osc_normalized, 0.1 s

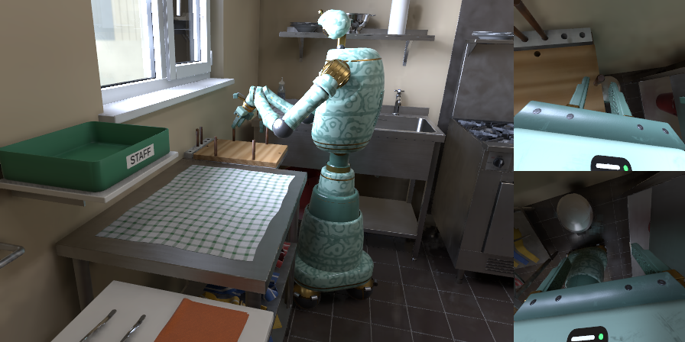R 465 -242 900, 0 0 -100, 0 -100 0, 110. L 538 79 983, 54 -19 -82, -34 -94 0, 36. Base. Camera -38 1885 1413, 23 -91 -34, -97 -26 3

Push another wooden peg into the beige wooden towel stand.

[0.000, 0.000, 0.000, 0.000, 0.000, 0.000, -1.00, 0.047, 0.097, 0.017, -0.001, -0.002, 0.053, 0.35, 0.000, 0.000, 0.000]
